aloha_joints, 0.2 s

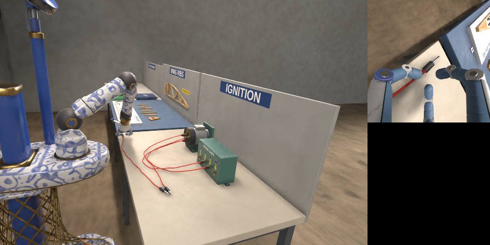R joints -14 54 41 112 -16 -3 21, 348 473 33, -1 64 -76, 87 38 31, 30, tips 0 -23 133, 20 12 133, -20 12 133. Torso joints 585. Base. Camera 198 -1091 625, 35 89 -30, 93 -35 7
[-0.251, 0.948, 0.711, 1.950, -0.283, -0.051, 0.360, 0.21, 0.000, -0.023, 0.133, 0.020, 0.012, 0.133, -0.020, 0.012, 0.133, 0.585, 0.000, 0.000, 0.000]

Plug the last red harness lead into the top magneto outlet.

[-0.329, 0.989, 0.671, 1.884, -0.267, -0.052, 0.366, 0.21, 0.000, -0.023, 0.133, 0.020, 0.012, 0.133, -0.020, 0.012, 0.133, 0.585, 0.000, 0.000, -0.001]
